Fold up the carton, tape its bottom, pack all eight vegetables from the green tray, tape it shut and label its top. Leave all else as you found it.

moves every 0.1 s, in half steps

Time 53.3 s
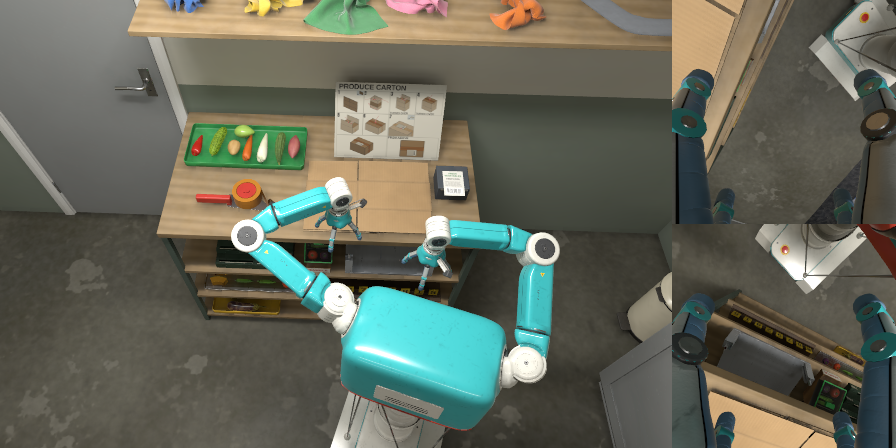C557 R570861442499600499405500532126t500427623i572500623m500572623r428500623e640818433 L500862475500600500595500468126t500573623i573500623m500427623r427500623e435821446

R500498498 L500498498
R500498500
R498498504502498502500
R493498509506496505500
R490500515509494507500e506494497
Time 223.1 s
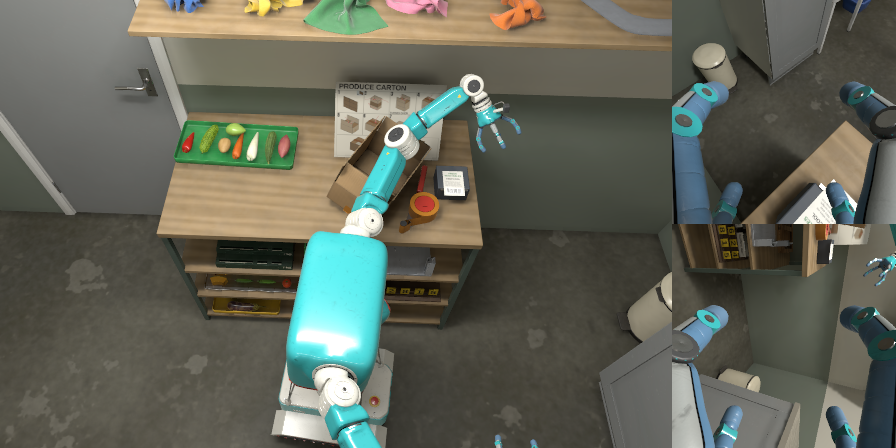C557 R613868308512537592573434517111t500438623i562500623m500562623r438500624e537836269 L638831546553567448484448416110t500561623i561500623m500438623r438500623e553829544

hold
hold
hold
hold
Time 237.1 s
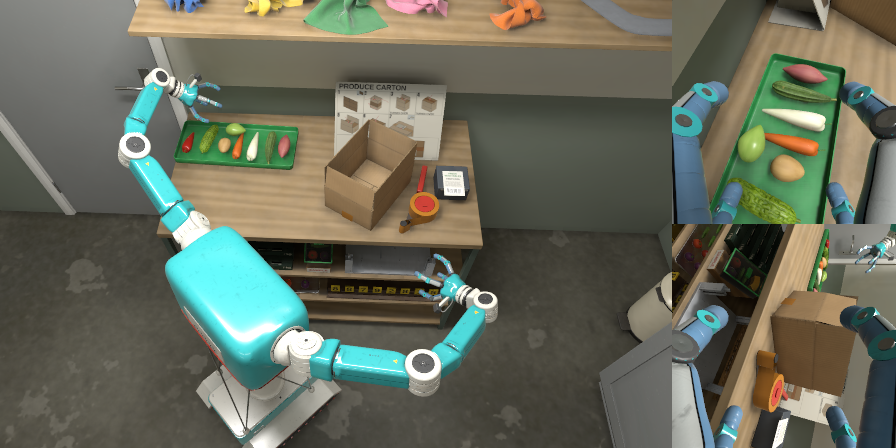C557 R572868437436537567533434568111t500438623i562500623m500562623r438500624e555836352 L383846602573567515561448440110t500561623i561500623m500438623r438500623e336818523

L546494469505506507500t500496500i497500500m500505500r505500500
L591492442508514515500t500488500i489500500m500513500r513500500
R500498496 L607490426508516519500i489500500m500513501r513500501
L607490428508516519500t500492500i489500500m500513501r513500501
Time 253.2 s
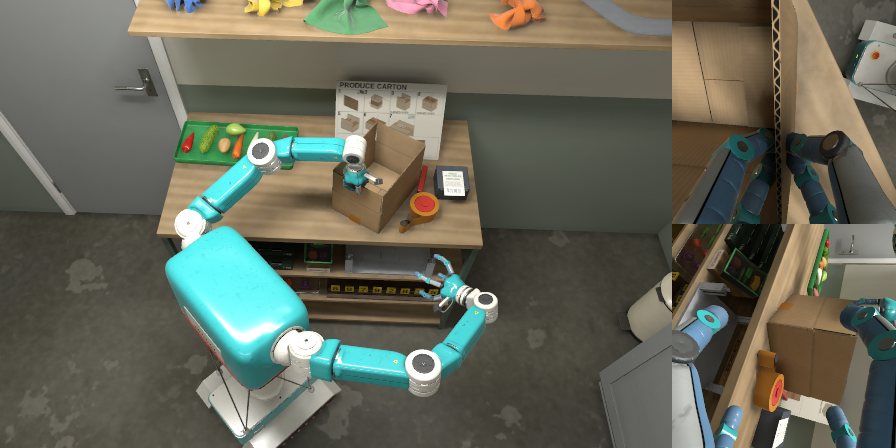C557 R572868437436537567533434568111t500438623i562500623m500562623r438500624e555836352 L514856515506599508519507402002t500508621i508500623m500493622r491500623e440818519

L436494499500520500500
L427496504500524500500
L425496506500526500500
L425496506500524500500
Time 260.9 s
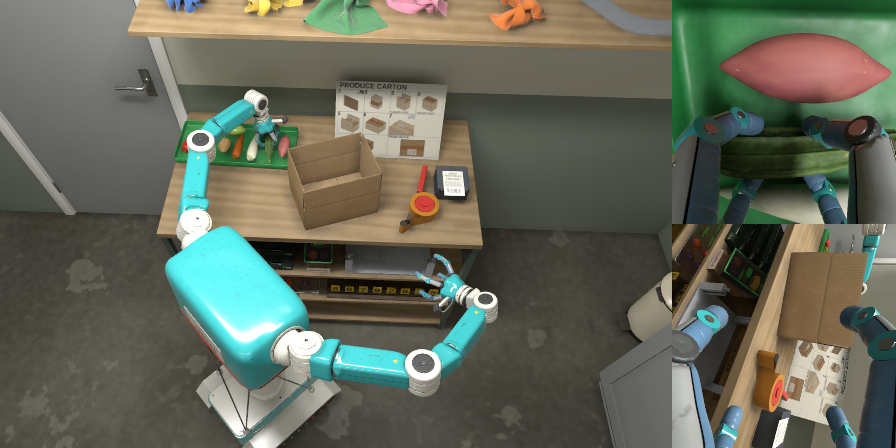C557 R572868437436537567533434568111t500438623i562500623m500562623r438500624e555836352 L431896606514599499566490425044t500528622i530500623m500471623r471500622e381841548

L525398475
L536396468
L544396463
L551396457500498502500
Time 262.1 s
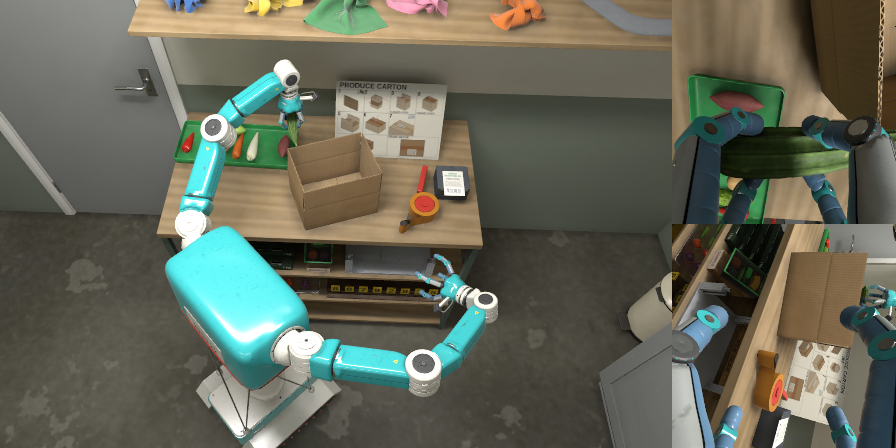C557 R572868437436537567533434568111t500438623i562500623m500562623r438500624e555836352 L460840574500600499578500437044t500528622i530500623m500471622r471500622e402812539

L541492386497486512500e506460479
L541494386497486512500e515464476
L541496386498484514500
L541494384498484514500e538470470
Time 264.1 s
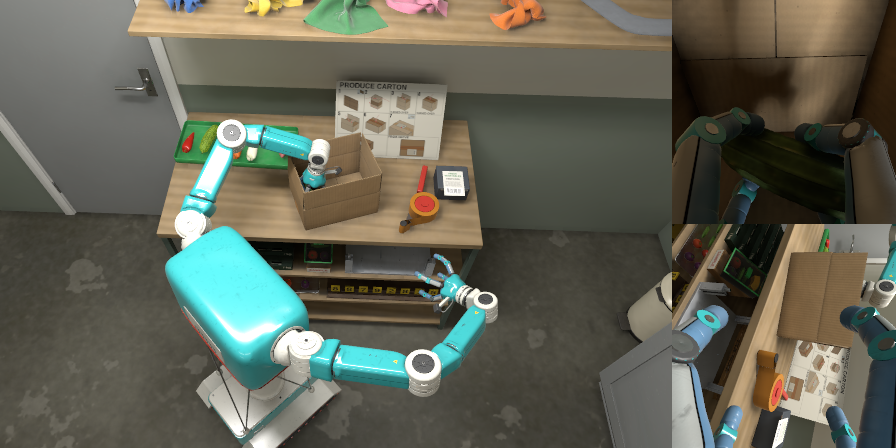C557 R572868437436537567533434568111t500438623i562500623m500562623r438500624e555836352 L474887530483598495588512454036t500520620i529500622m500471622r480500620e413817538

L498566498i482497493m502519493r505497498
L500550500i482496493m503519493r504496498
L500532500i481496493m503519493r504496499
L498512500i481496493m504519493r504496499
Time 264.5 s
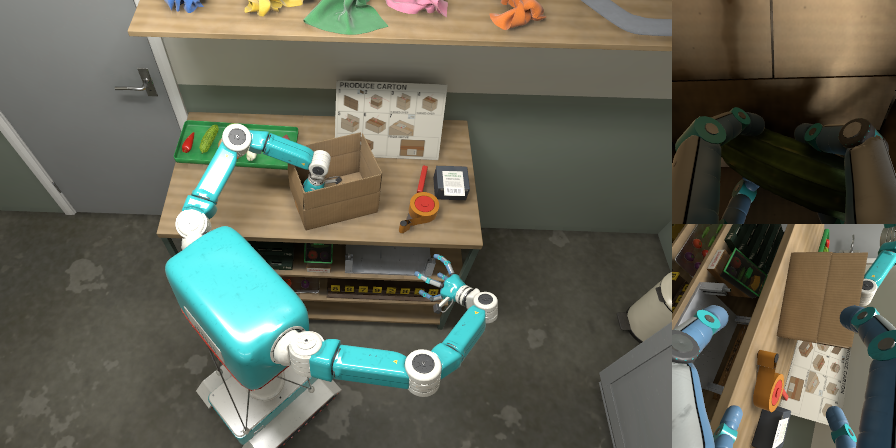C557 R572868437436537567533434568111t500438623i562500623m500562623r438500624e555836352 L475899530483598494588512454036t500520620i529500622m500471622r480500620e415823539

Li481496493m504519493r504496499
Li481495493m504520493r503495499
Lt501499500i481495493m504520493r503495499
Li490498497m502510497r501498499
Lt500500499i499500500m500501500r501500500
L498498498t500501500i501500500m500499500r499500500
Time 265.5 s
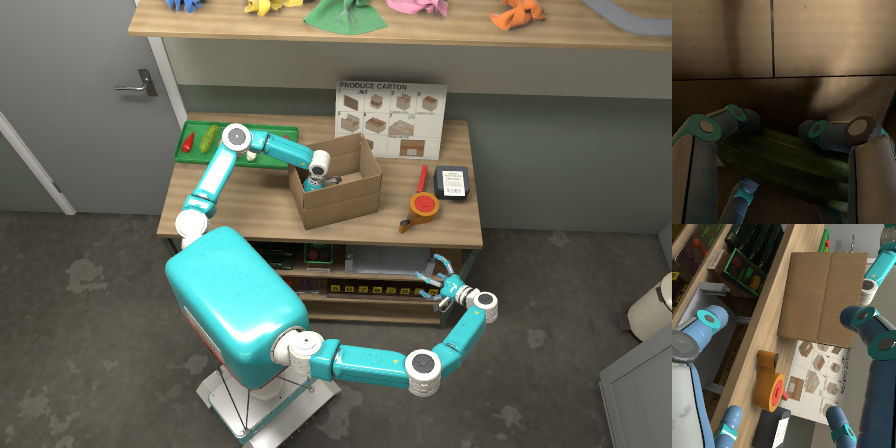C557 R572868437436537567533434568111t500438623i562500623m500562623r438500624e555836352 L474898530483598495588512454046t500525620i534500623m500466623r476500620e415823539

L500442498t500528503i524500500m500476500r472500503
L498424498t500530502i527500500m500473500r468500502
L498410498t500522500i520500500m500479500r474500500
L498402498t500515500i511500500m500489500
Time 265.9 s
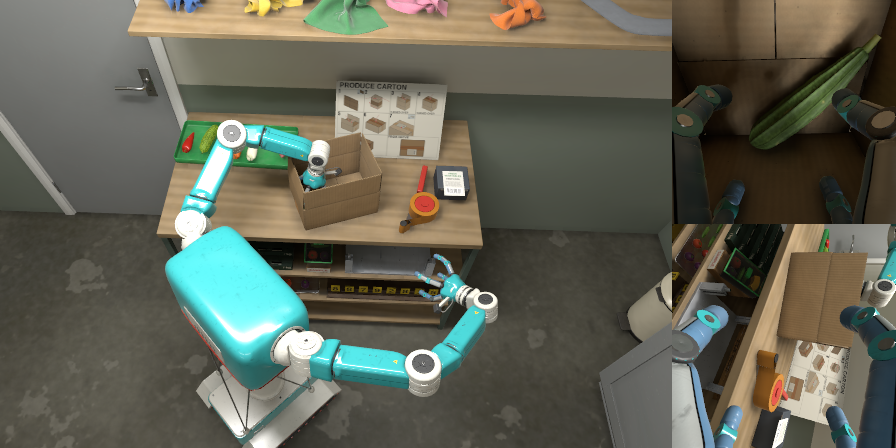C557 R572868437436537567533434568111t500438623i562500623m500562623r438500624e555836352 L475883530484599495588512454107t500558624i561500623m500438624r443500624e412816537

L498400498r492500499e492456483
L498400500e494456481
L496400498e496462481
L496400498r498500500e500466480
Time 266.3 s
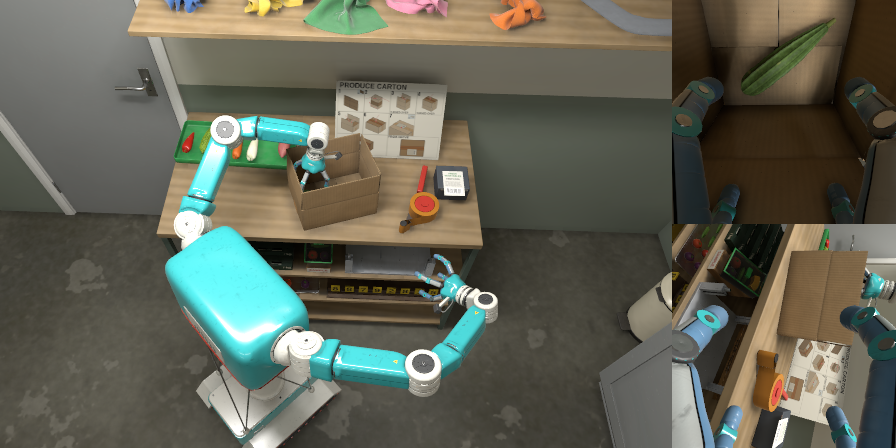C557 R572868437436537567533434568111t500438623i562500623m500562623r438500624e555836352 L475862530484599495588512454118t500566624i566500623m500434623r436500623e411807534

L498402498e502466478
L494408503502494500500
L487418513504486500500
L475438529510470503500
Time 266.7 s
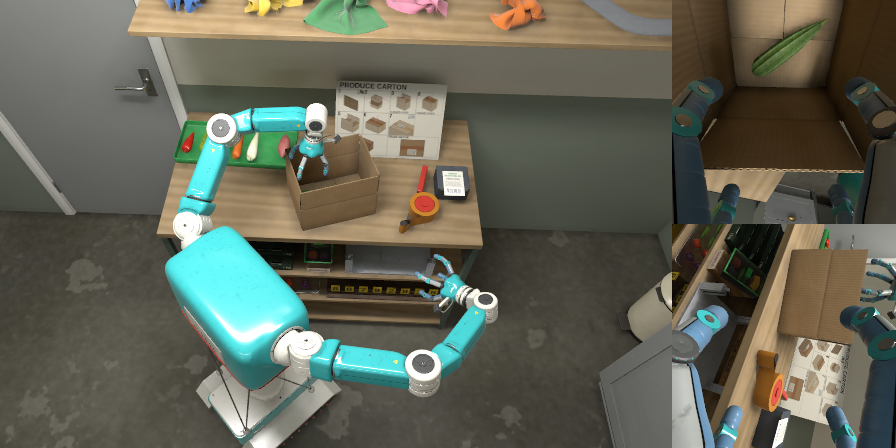C557 R572868437436537567533434568111t500438623i562500623m500562623r438500624e555836352 L473843532484599496590513459118t500566624i566500623m500434624r434500623e410800530

L460462548518452504500
L449480561524440505500
L442486566526434505500
L442488568528430505500
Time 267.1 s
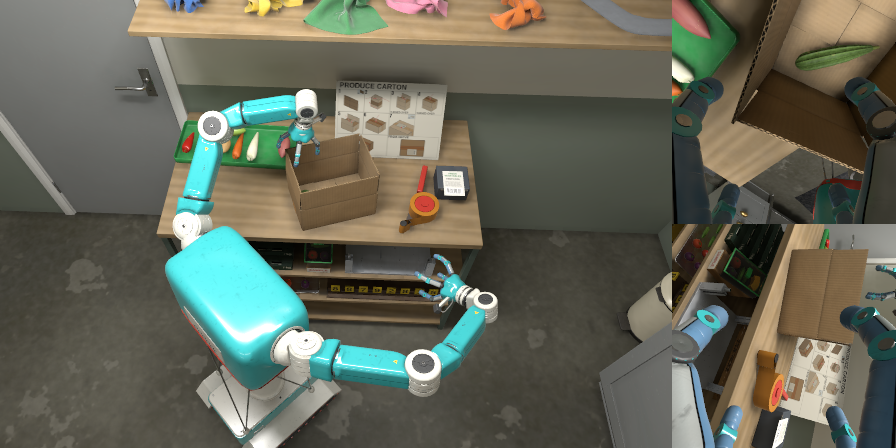C557 R572868437436537567533434568111t500438623i562500623m500562623r438500624e555836352 L464837544481598504598519501118t500566624i566500623m500434624r434500623e403798530

L444492568527430507500e475484493
L446496568527430507500e481480488
L448502565528432505500e485488494
L451520561528432505500
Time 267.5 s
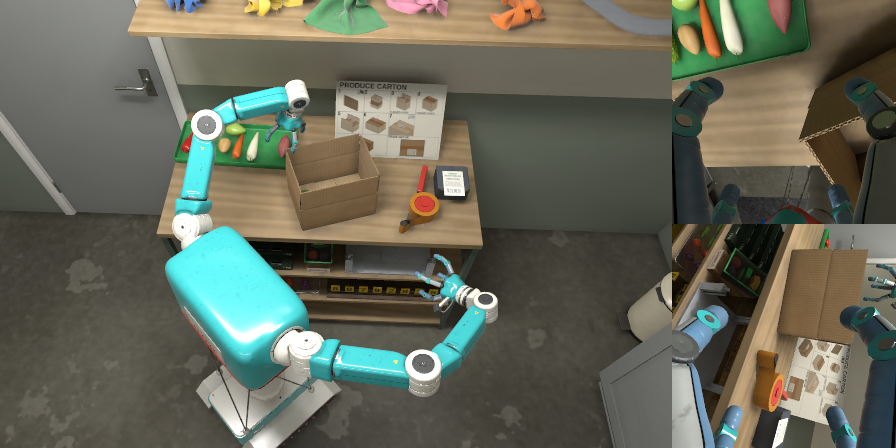C557 R572868437436537567533434568111t500438623i562500623m500562623r438500624e555836352 L452837560473596512582517554118t500566624i566500623m500434624r434500623e399795529

L455540555526430505500
L460556550526430505500
L463562546528430505500
L463566546528430505500
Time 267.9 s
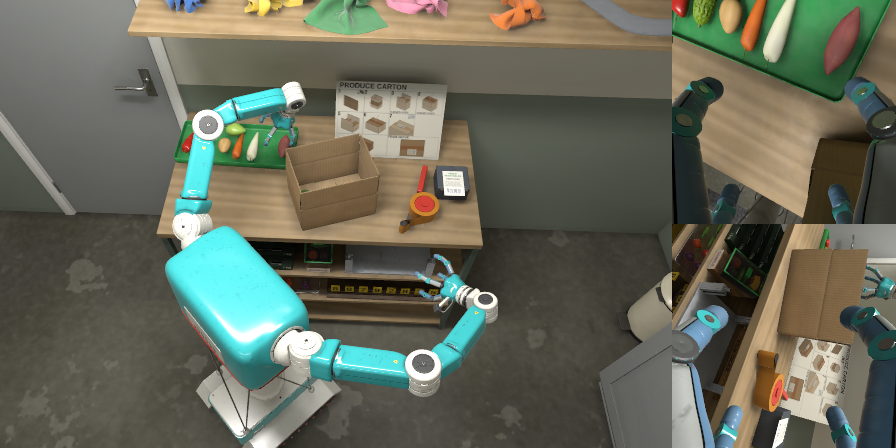C557 R572868437436537567533434568111t500438623i562500623m500562623r438500624e555836352 L443848571463592513543504590118t500566624i566500623m500434624r434500623e398798532

L465566546528430505500
L465566546528432505500
L465566546528432505500
L463566546526430505500
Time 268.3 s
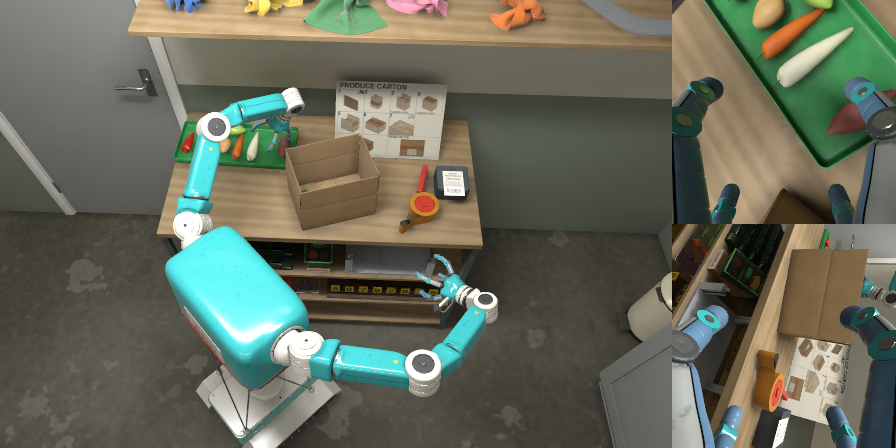C557 R572868437436537567533434568111t500438623i562500623m500562623r438500624e555836352 L435863581453588510493485599118t500566624i566500623m500434624r434500623e401806536

L463566546526430503500
L462566548528430505500
L463566546528432505500
L470552535522448504500e514558518
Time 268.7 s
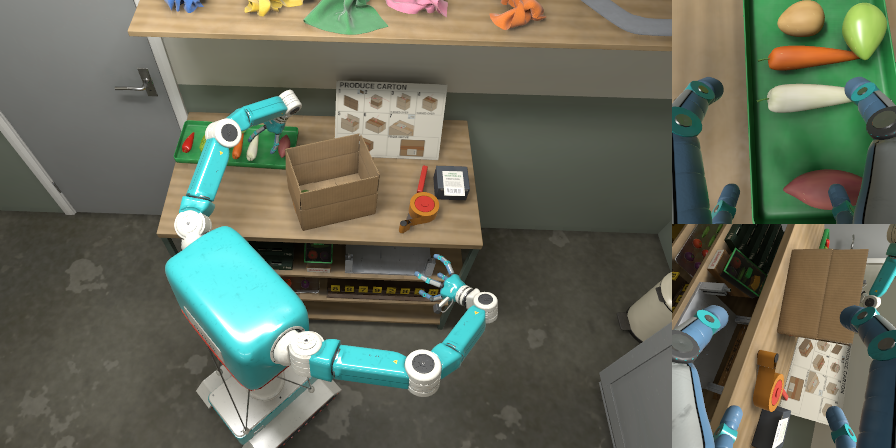C557 R572868437436537567533434568111t500438623i562500623m500562623r438500624e555836352 L427878592447585501446466577118t500566624i566500623m500434624r434500623e406818540

L484524516510474501500e503534510
hold
hold
hold
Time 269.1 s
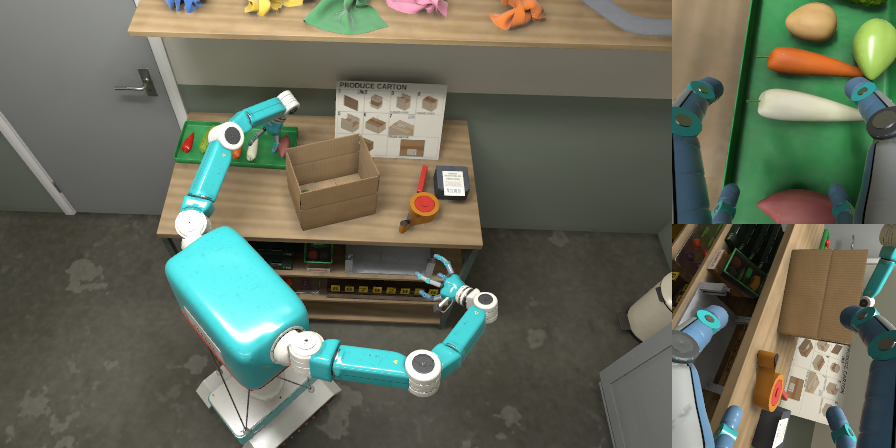C557 R572868437436537567533434568111t500438623i562500623m500562623r438500624e555836352 L425882594447585498438463569118t500566624i566500623m500434624r434500623e406822542

L487506505501504492500t500495500i496500500m500504500r504500500
L477514507500508484500
L471516509500508480500i496500500r504500500
L471518511500508478500t500498500i496500500m500504500r504500500e432502510
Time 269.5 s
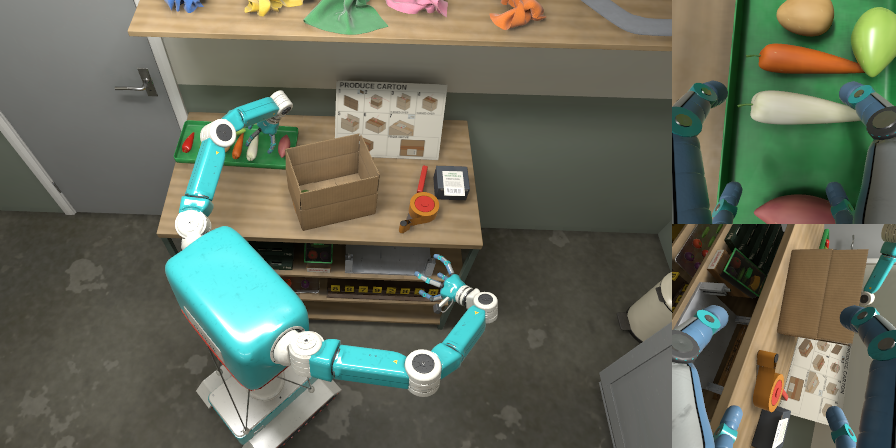C557 R572868437436537567533434568111t500438623i562500623m500562623r438500624e555836352 L422885595455589500437469571109t500561624i562500623m500438624r438500624e398820543

L473518511500510480500i496500500r504500500
L473518509500510480500t500498500i496500500m500504500r504500500
L477518507500508482500t500498500i496500500m500504500r504500500
L479520506499504488500t500497500i496500500r504500500
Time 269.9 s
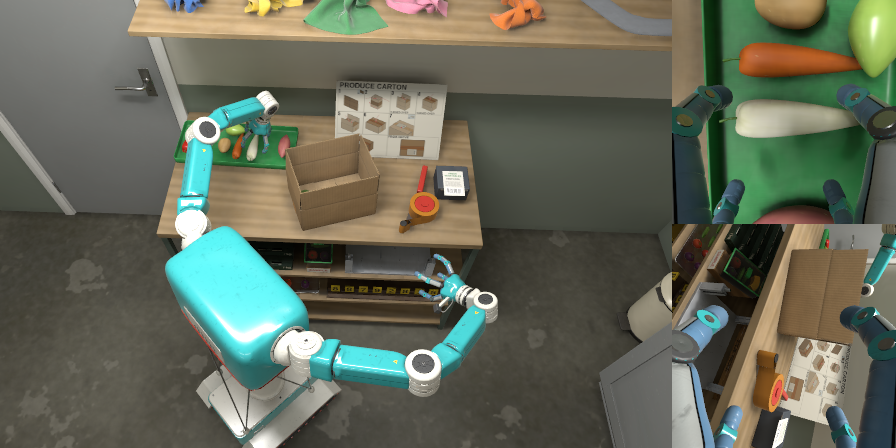C557 R572868437436537567533434568111t500438623i562500623m500562623r438500624e555836352 L417889598469595503439478576103t500559624i557500623m500442624r442500623e386821544

L485520504499502492500i496500500m500504500r504500500
L490520501t500497500i496500500m500504500r504500500
L492520499t500497500i496500500r504500500
L492520499t500497500i495500500m500504500r504500500
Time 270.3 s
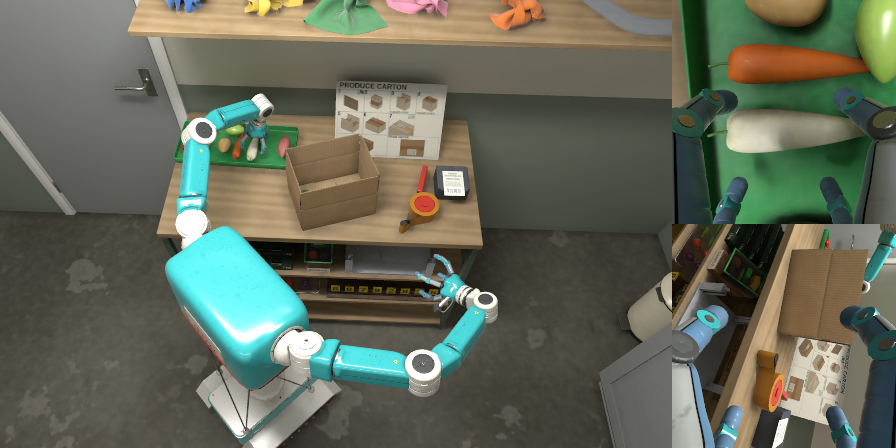C557 R572868437436537567533434568111t500438623i562500623m500562623r438500624e555836352 L415894598473596502438481576097t500556624i554500623m500446624r446500623e383823545

L492518501t500497500i495500500m500504500r504500500
L492516499t500497500i495500500m500504500r504500500
L494514499t500496500i495500500m500504500r504500500
L494512499t500496500i495500500m500504500r505500500
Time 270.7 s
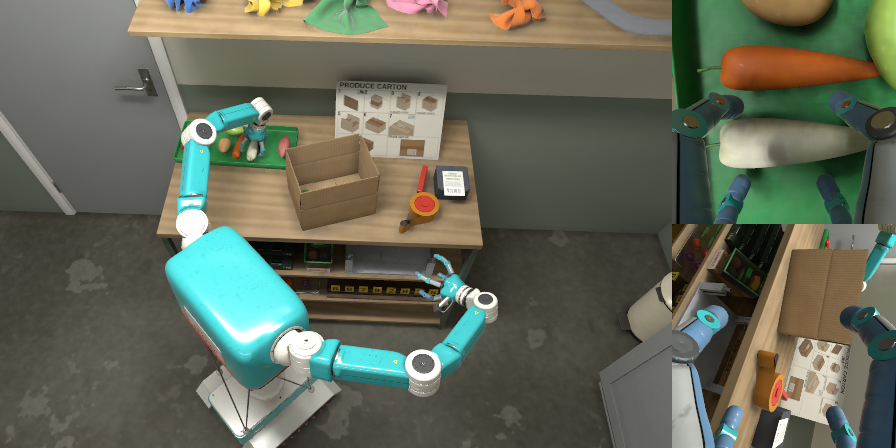C557 R572868437436537567533434568111t500438623i562500623m500562623r438500624e555836352 L413899598472596502438481576088t500552624i548500623m500450623r451500623e383825545

L496510500t500496500i495500500m500504500r505500500
L496508500t500497500i495500500m500504500r505500500
Lt500497500i495500500m500505500r505500500
Lt500497500i495500500m500505500r505500500
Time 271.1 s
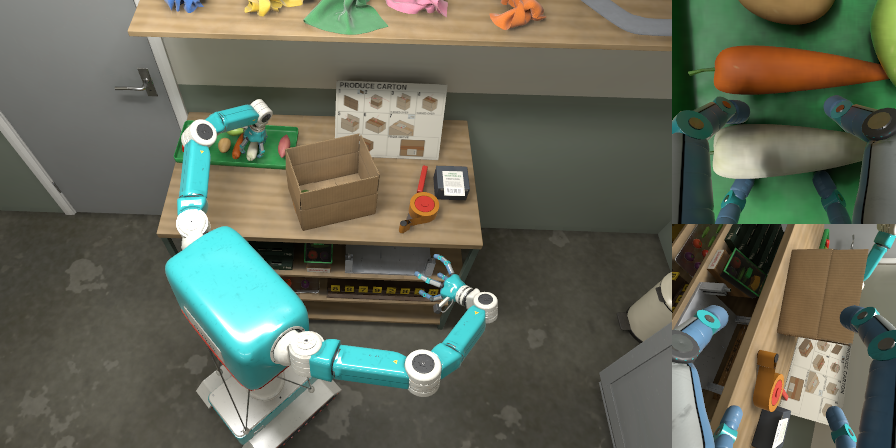C557 R572868437436537567533434568111t500438623i562500623m500562623r438500624e555836352 L413901599473596502438481576080t500548624i542500623m500455623r456500623e383826545

L498498498t500496500i495500500m500505500r505500500
Lt500496500i495500500m500505500r505500500
Lt500495500i495500500m500505500r505500500
Lt500495500i495500500m500505500r505500500
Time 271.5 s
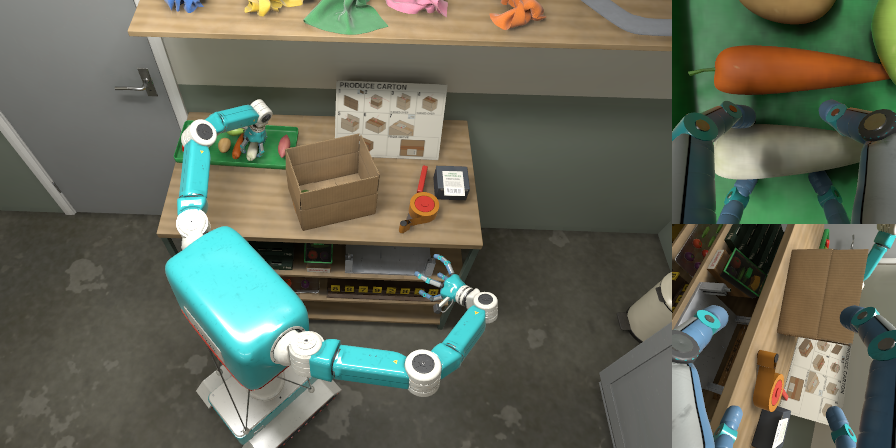C557 R572868437436537567533434568111t500438623i562500623m500562623r438500624e555836352 L413901598473596502438481576070t500543624i537500623m500460624r462500623e383826545

Lt500495500i495500500m500501500r505500500
Lt500495500i495500500r506500500
Lt500494500i495500500r506500500
Lt500494500i495500500r506500500
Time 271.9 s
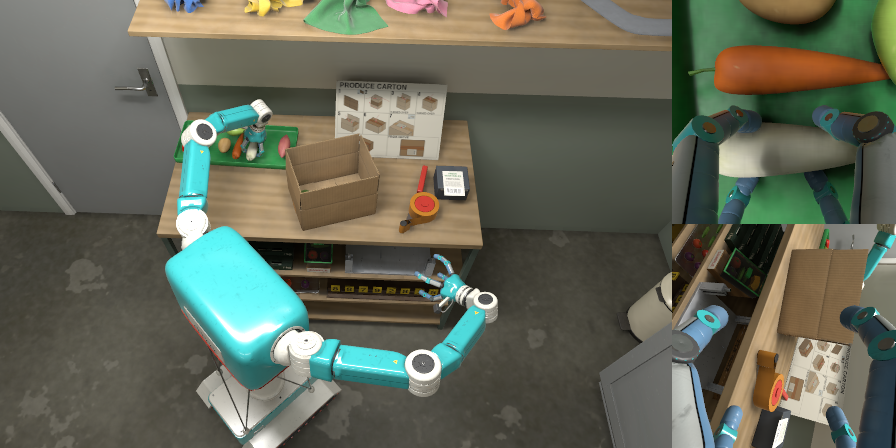C557 R572868437436537567533434568111t500438623i562500623m500562623r438500624e555836352 L413901598473596502438481576062t500537624i531500623m500461624r467500624e383826545

Lt500494500i494500500r501500500
Lt500494500i499500500
Lt500494499
Lt500494499
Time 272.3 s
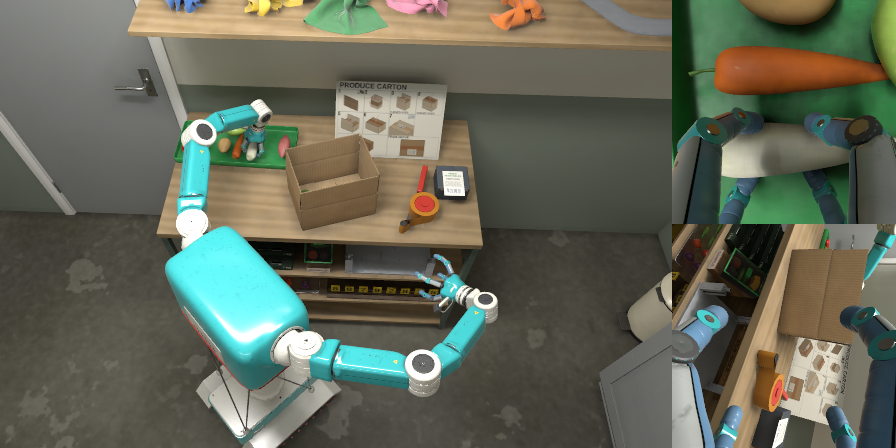C557 R572868437436537567533434568111t500438623i562500623m500562623r438500624e555836352 L413901598473596502438481576055t500529624i530500624m500461624r468500624e383826545

Lt500494499
Lt500495500
Lt500496500
Lt500498499i493500498m500506499r507500498
Lt500493497i486500495m500515497r515500495
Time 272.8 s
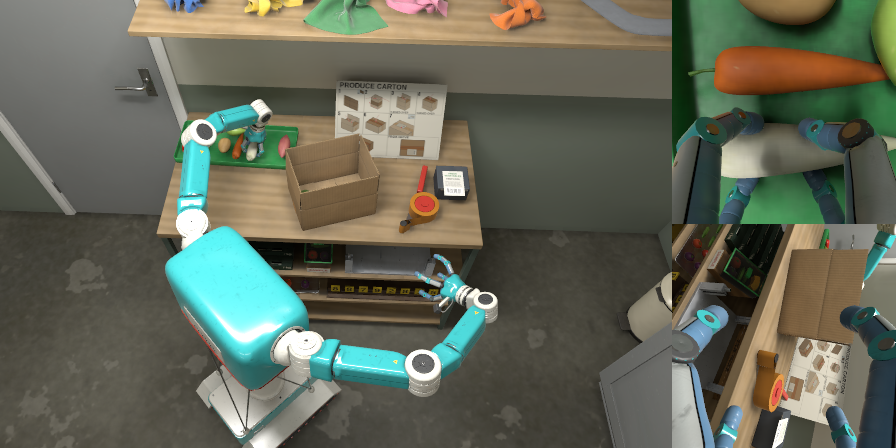C557 R572868437436537567533434568111t500438623i562500623m500562623r438500624e555836352 L413901599473596502438481576049t500524623i529500623m500462623r469500623e383826545

L500496500t500488495i479500492m500522494r522500492
Lt500487494i480500492m500522493r521500492
L504474496m500520494
L513436495500500498500
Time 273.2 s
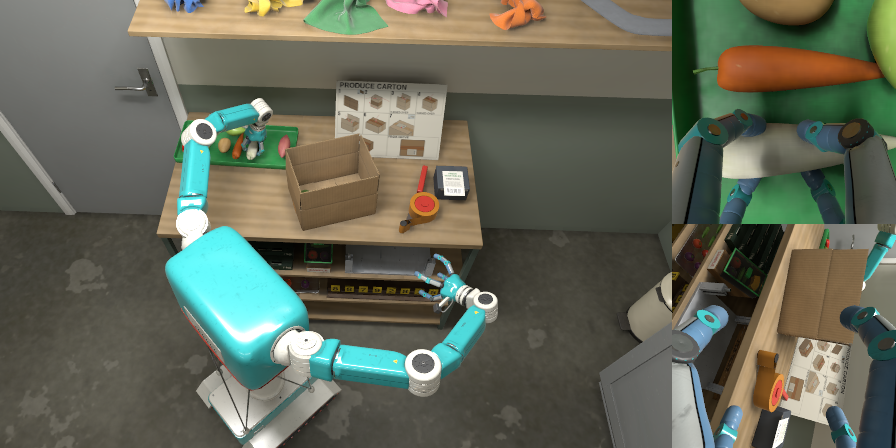C557 R572868437436537567533434568111t500438623i562500623m500562623r438500624e555836352 L414898598473596502438481576045t500523622i527500623m500464623r471500623e383825545

L527406491501498494500t500489495
L544396485499494490500
L556394482497492488500
L565392479496492485500
